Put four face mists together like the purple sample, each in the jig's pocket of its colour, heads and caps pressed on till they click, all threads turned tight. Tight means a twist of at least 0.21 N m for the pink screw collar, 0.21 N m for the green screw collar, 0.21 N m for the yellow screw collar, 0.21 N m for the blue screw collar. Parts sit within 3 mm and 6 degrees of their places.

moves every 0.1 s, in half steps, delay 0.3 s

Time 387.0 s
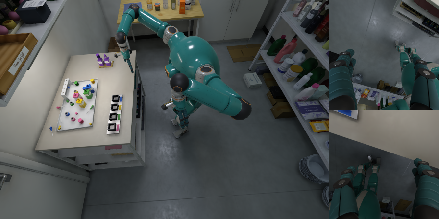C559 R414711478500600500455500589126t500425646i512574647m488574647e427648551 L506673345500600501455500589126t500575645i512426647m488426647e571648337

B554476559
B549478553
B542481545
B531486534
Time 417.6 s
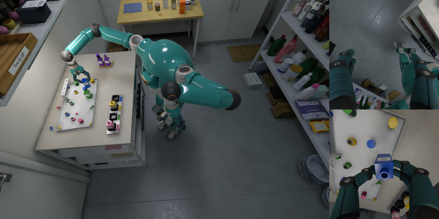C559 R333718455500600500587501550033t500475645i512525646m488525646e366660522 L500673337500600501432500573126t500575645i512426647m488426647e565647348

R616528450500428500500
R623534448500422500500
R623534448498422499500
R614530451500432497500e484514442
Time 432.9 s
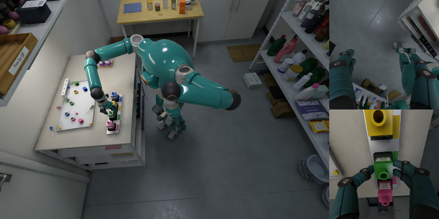C559 R390738389500600500600500505041t500470645i512528646m488528646e369672460 L500673337500600501432500573126t500575645i512426647m488426647e565647348

hold
Ri500501500
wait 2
R500474500
R496450502
R480440511
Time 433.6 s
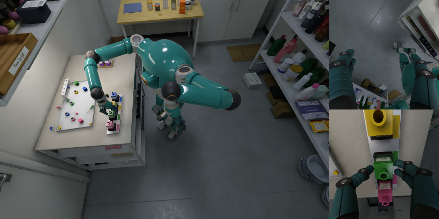C559 R390737389500600500600500505047t500468645i512531646m488531646e369672460 L500673337500600501432500573126t500575645i512426647m488426647e565647348

R462448522500504500500
R437472534498508499500
R413502546500510500500
R395524555501512498500e478506565
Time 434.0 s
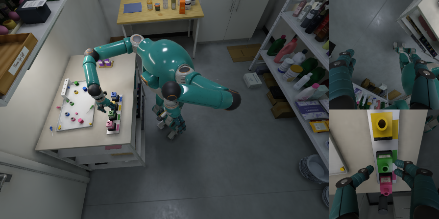C559 R387727390500600500600500505047t500468645i512531646m488531646e367667463 L500673337500600501432500573126t500575645i512426647m488426647e565647348

R387530559501514498500
R386534561500516500500
R388536561500514500500
R400544554500512500500
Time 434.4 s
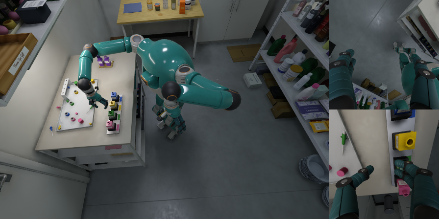C559 R364729402501600500600499495047t500468645i512531646m488531646e363668477 L500673337500600501432500573126t500575645i512426647m488426647e565647348

R421552542500510500500
R453552525e497518510
R480544511
R496526502
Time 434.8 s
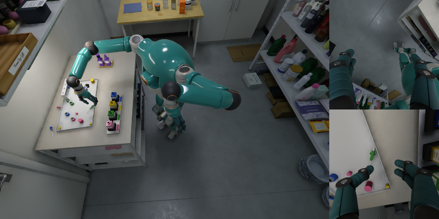C559 R345737413502600500599498486047t500468645i512531646m488531646e361674485 L500673337500600501432500573126t500575645i512426647m488426647e565647348

hold
hold
hold
hold
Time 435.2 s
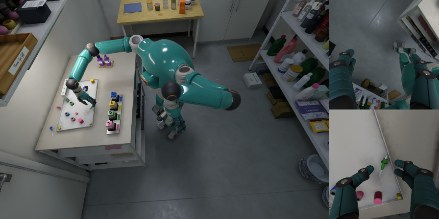C559 R340745415502600500599498485047t500468645i512531646m488531646e361676486 L500673337500600501432500573126t500575645i512426647m488426647e565647348

R499508502499502502500t500508500i500492500m500492500
R498516503t500501500i500499500m500499500
R492514504t500504499i500496499m500496499
R486508502t500504500i500495500m500495500
R483506503i500496500m500496500
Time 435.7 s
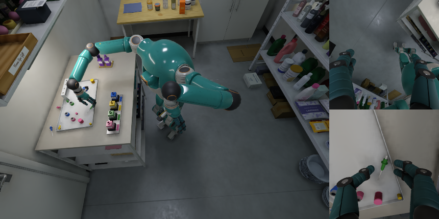C559 R340747416501600499599499484039t500472645i512528646m488527646e360676486 L500673337500600501432500573126t500575645i512426647m488426647e565647348

R483506503i500496501m500496501
R486506502t500504500i500496500m500496500
R487508501t500501500i500499500m500499500
R489512502t500505499i500496499m500496499
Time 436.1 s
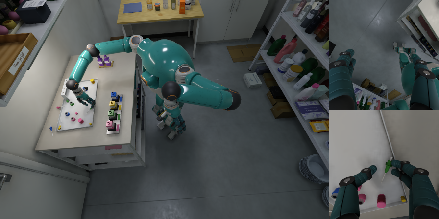C559 R337748416501600499599498484032t500475645i512524646m488524646e361678486 L500673337500600501432500573126t500575645i512426647m488426647e565647348

R492514501t500500501i500499500m500499500
R494514501t500503499i500497499m500497499
R497512500t500500501i500499501m500500501
R499508502t500502500i500499500m500499500
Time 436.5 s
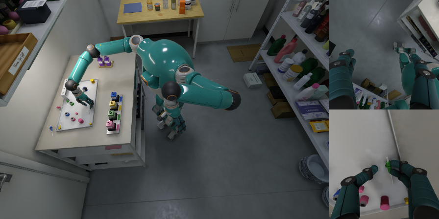C559 R334751417501600499599498484025t500478645i512521646m488520646e361679485 L500673337500600501432500573126t500575645i512426647m488426647e565647348

Rt500499501i500501501m500501501
hold
hold
Rt500504500i500495500m500494500
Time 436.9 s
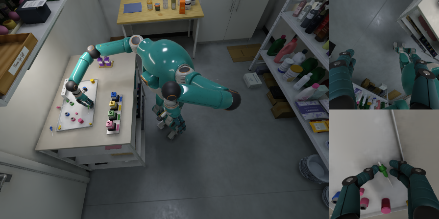C559 R334752417501600499599499484024t500480645i512520647m488520647e361680485 L500673337500600501432500573126t500575645i512426647m488426647e565647348

R500500500
Rt500505500i500494500m500494500
Rt500505500i500494500m500494500
Rt500505500i500494500m500494500
Rt500500501i500494500m500497500
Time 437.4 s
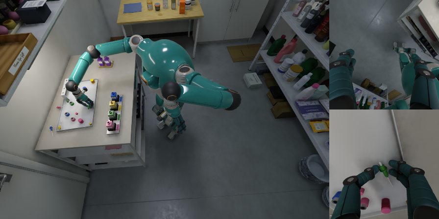C559 R334752417501600499599499484017t500482645i512516647m488516647e361680485 L500673337500600501432500573126t500575645i512426647m488426647e565647348

Rt500499500i500494500m500499499
Ri500497500
Rt500505498i500498498m500495498
Rt500509497i500497498m500493498
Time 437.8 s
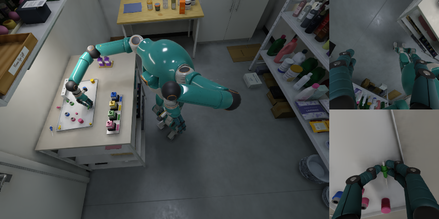C559 R334752417501600499599499484010t500485646i512510647m488513648e361680485 L500673337500600501432500573126t500575645i512426647m488426647e565647348

hold
Rt500506498i500498499
R503498500t500504498m500494498
R507478497500504497500
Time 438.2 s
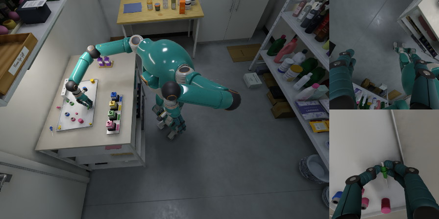C559 R334752417501600499599499484007t500486645i512508646m488512647e361680485 L500673337500600501432500573126t500575645i512426647m488426647e565647348

R512454494497510493500i500498499
R526440484495526479500t500505499
R545440475495544465500
R554446469498554454500e503492482
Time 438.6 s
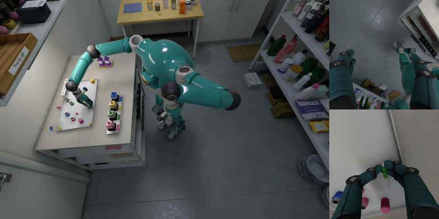C559 R335749416503600499598497482007t500486645i512508646m488512647e361678485 L500673337500600501432500573126t500575645i512426647m488426647e565647348

R556452469501560447500e503498482
R555458471507558446500
R554462472512556442500
R551464473517554441500
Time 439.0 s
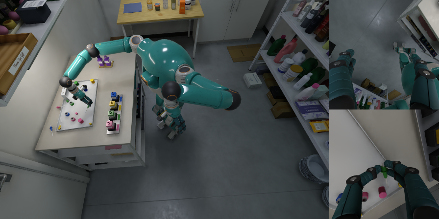C559 R345736411528596491582471451007t500486646i512508646m488512647e361676483 L500673337500600501432500573126t500575645i512426647m488426647e565647348

R549466473520550441500
R550466471526546440500
R551466473530542438500e507520480
R552466471533538435500
